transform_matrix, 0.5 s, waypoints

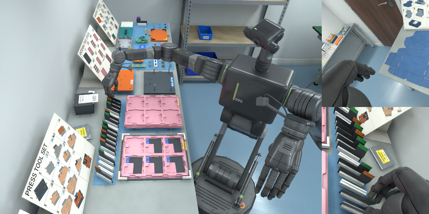R 254 -713 133, -8 5 -100, 99 -7 -8, 12, tips 15 34 125, 24 60 125, 6 61 125, -10 40 66, -22 39 60. L 605 165 488, 0 0 -100, -100 0 0, 96, tips 15 12 123, 21 -106 124, 4 -106 125, -13 -107 122, -28 -104 102. Base. Camera 1109 106 1095, -64 -37 -67, -53 85 4
right matrix: 0.072 0.994 -0.079 0.254 0.997 -0.069 0.046 -0.713 0.040 -0.082 -0.996 0.133; gripper: 0.012; thumb: 0.015 0.034 0.125; index: 0.024 0.060 0.125; middle: 0.006 0.061 0.125; ring: -0.010 0.040 0.066; little: -0.022 0.039 0.060
left matrix: 0.000 -1.000 -0.001 0.605 -1.000 0.000 0.001 0.165 -0.001 0.001 -1.000 0.488; gripper: 0.096; thumb: 0.015 0.012 0.123; index: 0.021 -0.106 0.124; middle: 0.004 -0.106 0.125; ring: -0.013 -0.107 0.122; little: -0.028 -0.104 0.102
base: 0.000 0.000 0.000

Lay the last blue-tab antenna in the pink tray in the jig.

right matrix: -0.020 1.000 -0.005 0.228 1.000 0.020 0.000 -0.770 0.000 -0.005 -1.000 0.097; index: 0.024 0.061 0.125; ring: -0.010 0.040 0.065; little: -0.021 0.039 0.060
left matrix: 0.000 -1.000 -0.002 0.605 -1.000 0.000 0.001 0.165 -0.001 0.002 -1.000 0.488
